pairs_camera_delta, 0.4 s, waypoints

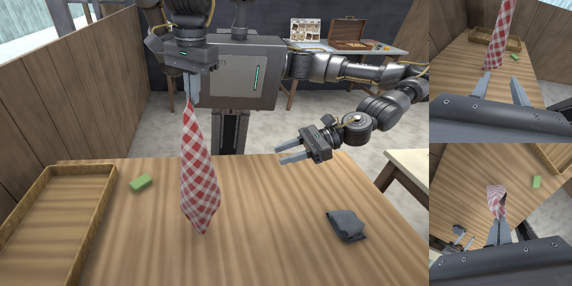R -51 -107 507, -2 79 61, -85 -34 41, 2. L 195 34 625, -92 34 20, -5 -61 79, 43. Base. Camera 683, 3 -79 -61

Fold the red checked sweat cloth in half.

R: position x=+1 y=+0 z=+0 rotation rx=+0.0 ry=-0.3 rz=-0.1 grip=-2 | L: position x=+1 y=+0 z=+0 rotation rx=+0.1 ry=+0.0 rz=+0.0 | base forward=+0 left=+0 turn_left=+0.0
